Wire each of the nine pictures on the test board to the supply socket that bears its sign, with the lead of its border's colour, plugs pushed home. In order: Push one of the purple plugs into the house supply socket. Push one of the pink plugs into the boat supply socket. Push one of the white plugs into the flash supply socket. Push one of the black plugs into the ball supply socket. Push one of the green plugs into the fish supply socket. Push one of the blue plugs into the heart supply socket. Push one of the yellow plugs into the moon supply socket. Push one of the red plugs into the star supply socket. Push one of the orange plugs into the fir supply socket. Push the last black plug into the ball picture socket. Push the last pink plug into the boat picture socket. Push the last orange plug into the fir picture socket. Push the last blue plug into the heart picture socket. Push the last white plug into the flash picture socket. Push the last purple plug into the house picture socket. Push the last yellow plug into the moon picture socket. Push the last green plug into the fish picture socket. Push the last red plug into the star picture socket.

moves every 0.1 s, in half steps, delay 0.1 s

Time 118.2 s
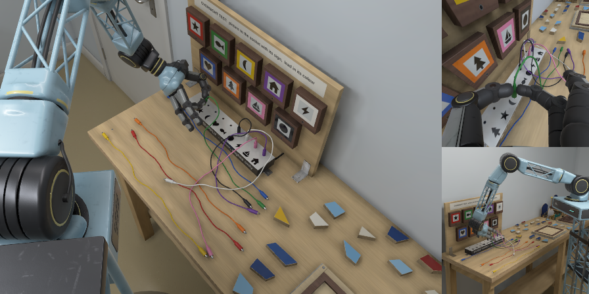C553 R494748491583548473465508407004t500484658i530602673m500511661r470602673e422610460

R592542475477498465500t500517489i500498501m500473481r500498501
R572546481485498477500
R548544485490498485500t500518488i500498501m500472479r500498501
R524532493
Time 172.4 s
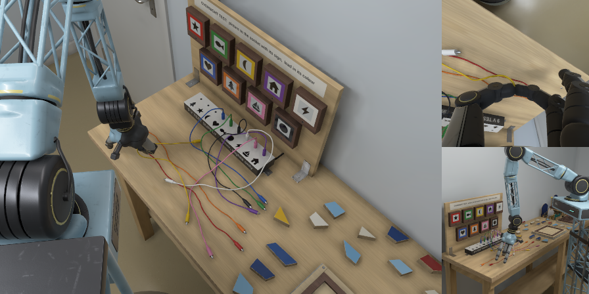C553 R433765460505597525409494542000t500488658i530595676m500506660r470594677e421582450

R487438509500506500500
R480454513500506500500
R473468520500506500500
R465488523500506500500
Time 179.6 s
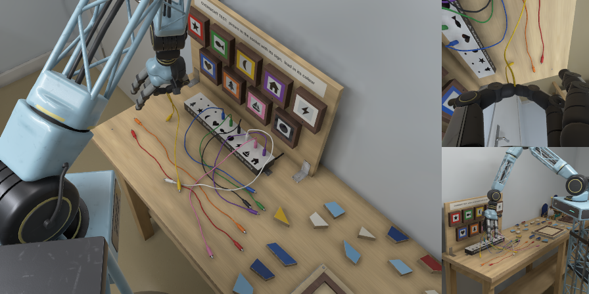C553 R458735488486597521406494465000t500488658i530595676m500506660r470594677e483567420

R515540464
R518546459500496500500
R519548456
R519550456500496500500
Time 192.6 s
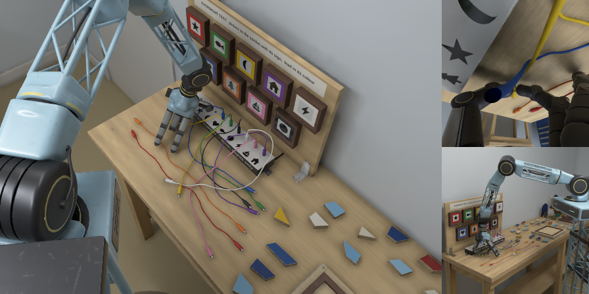C553 R460777495466594502479494402004t500484657i530612666m500511660r470607671e447608457

Rt500503498i500492505m500494497
R497500499i500492505r500498501
Ri500492505r500499501
Ri500491504r500499500
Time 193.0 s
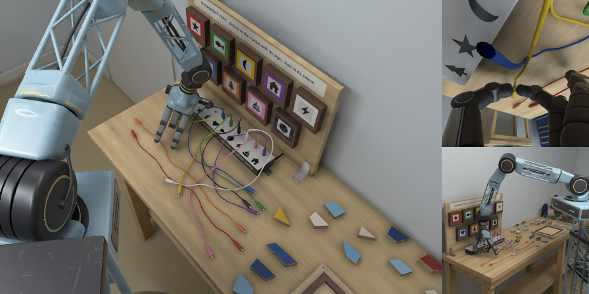C553 R460776495466594502478494403004t500484657i530601673m500511660r470604673e447607457

Rt500504498i500492504r500500499
R500496500t500506497i500498501m500490495r500503498
R496490501t500509495m500486491r500499500
R494484502i500500501m500485491r500496502
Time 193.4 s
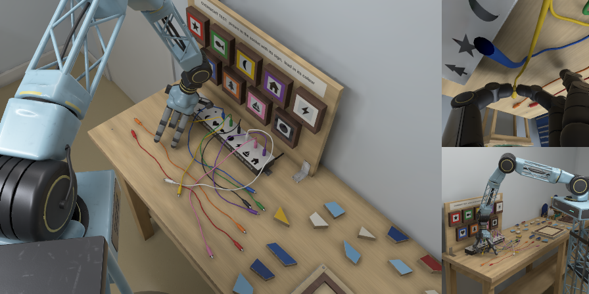C553 R460775495466594502478494403004t500484658i530597675m500511660r470604672e446606456

R491482501t500510495i500499501r500496502
R491478501i500498501r500496502
R491474501i500499500r500496502
R489470502
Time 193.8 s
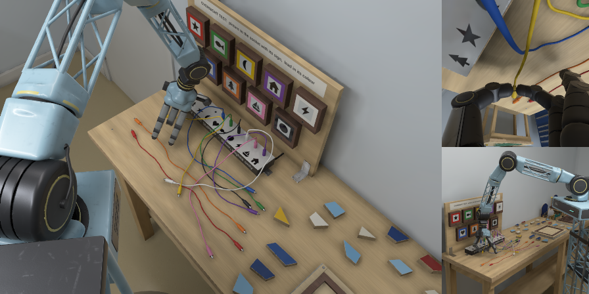C553 R458770495466594502478495403004t500484658i530595676m500511660r470598675e444602456

R489468502i500499500r500497501
R491474501
R496488501
hold
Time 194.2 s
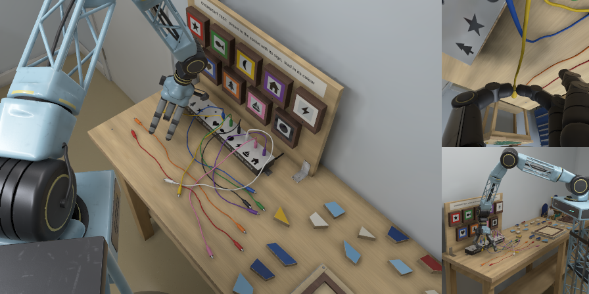C553 R456765495466594502478495403004t500484658i530594676m500511660r470595676e442598455

hold
hold
R502492499504500495500
R507484500508500487500
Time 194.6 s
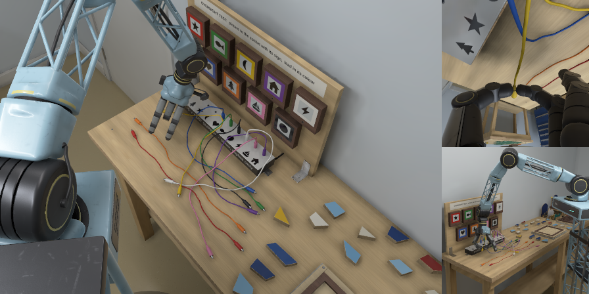C553 R456765496467594503478496402004t500484658i530594676m500511660r470595676e442597455

R514472500514502474500
R518464498517502465500
R522460500517502457500t500511493m500483490r500499500
R524462501515500454500t500513492m500480488
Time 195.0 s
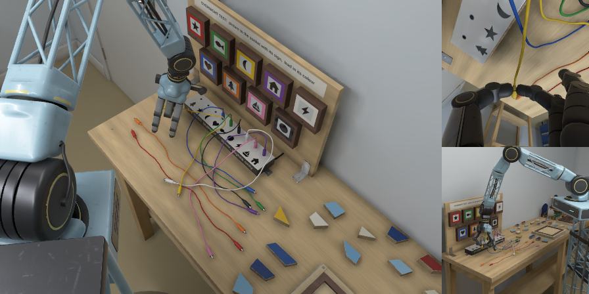C553 R461758496492598516479514403004t500484658i530594676m500511660r470594676e437585450

R524466501512498449500t500516489m500476484
R526470500510496443500t500518488m500474482
R523474502505492439500t500519486m500471479e444488499
R522480505499488436500t500520485m500470477e415512513
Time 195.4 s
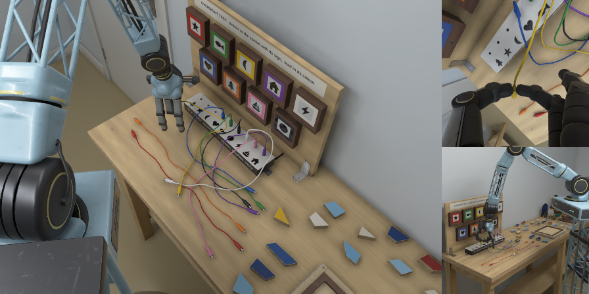C553 R467753497524595522489525404004t500484658i530594676m500511661r470594676e432578447

R514486507493486435500e387532522
R512488504491488436500
R519486504490490437500
R522488505487496437500
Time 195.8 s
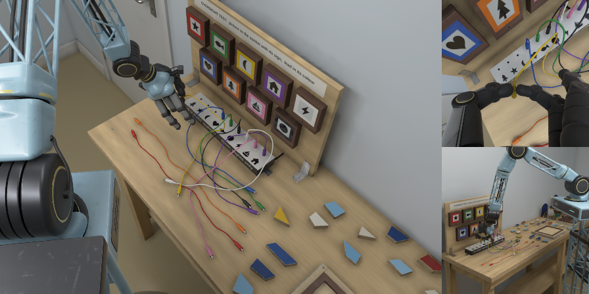C553 R472749498563575521510519402004t500484658i530594676m500511661r470594676e410586451

R524490508486502435500
R531494511485512438500e439606528
R543500515485524445500
R560508518487536456500
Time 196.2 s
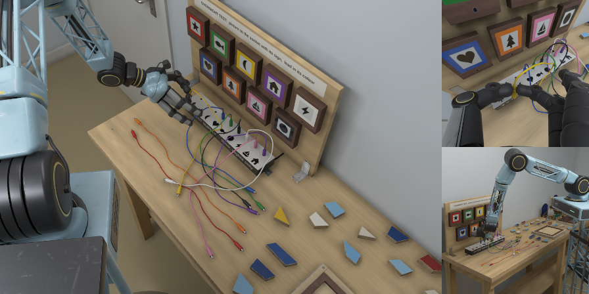C553 R480747500589546506504505400004t500484658i530594676m500511661r470594676e398605457

R568520520491542468500
R572534517494544480500
R567542514497540488500
R553544508500528493500t500520486m500471479
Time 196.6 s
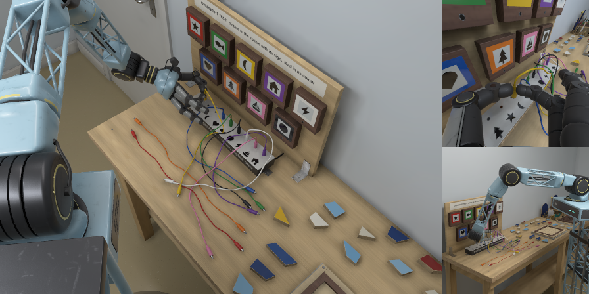C553 R492752503592534480478501402004t500484658i530594676m500511661r470594676e410628463

R534540504501516497500t500517488i500497501m500475483r500497501
R517530501502506499500t500513491i500495502m500480488r500496502
R509520499t500511494i500497501m500483490
R503512501i500500501r500500501
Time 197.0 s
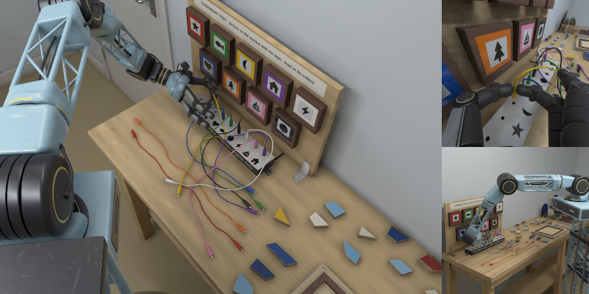C553 R497759503591532473470502405004t500484659i530591678m500511661r470591678e415638463

Ri500502499r500502499
Ri500502499
hold
hold
R500512500499504498500i500501500r500502499
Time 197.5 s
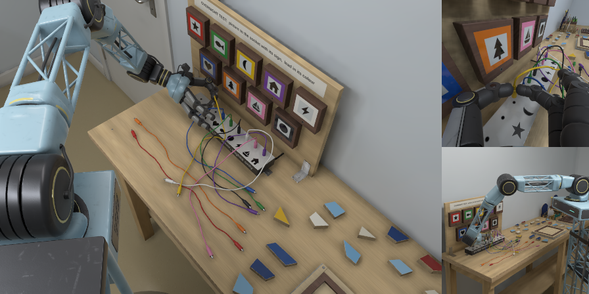C553 R497759503591533473471502404004t500484659i530593677m500511661r470593677e415638463

R500522500499506498500
R500526500t500512493m500481489
R500518500t500511493m500483490
R499514498
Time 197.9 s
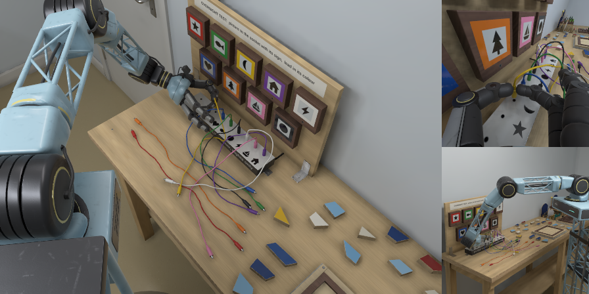C553 R497763503590532470468502405004t500484659i530594677m500511661r470594676e416644463

R500512500
R501508502
R500508500
Rt500513492i500501499m500480487
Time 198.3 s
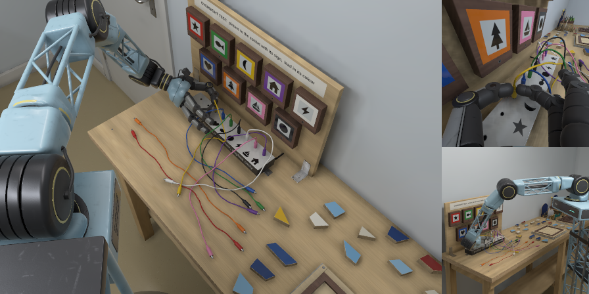C553 R497765503590532471468502405004t500484659i530594677m500511661r470594676e417646463

R500508500t500515490m500477485
Rt500517489m500474482
R499506498t500519487m500472479
Rt500520486m500469477
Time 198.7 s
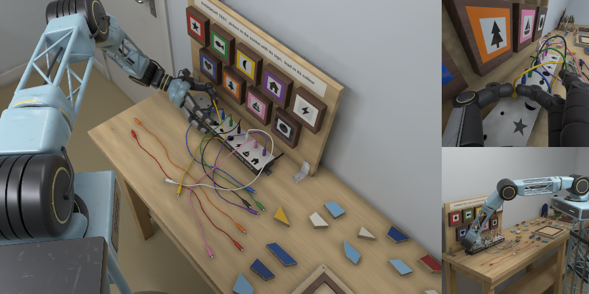C553 R497765503590532471468502405003t500485659i530595676m500510661r470594676e417646463

Rt500521485m500468475
Rr500501500
R500504500t500515489i500508497m500477482r500508496
R500502500t500504496i500517491m500494493r500517491
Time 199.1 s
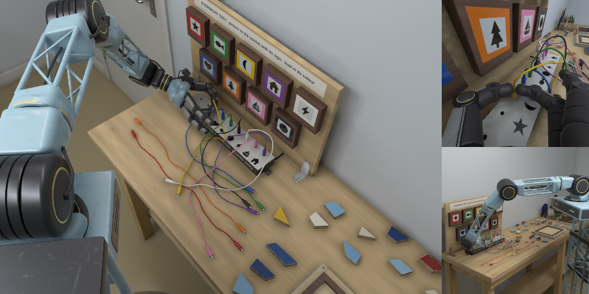C553 R497765503590532471468502405003t500485659i530595676m500510661r470595676e417646463

Rt500495498i500522487m500507498r500522487
Rt500493500i500516489m500509499r500517489
Rt500493501i500513490m500510501r500514489
R502500499497500499500t500496500i500505495m500505501
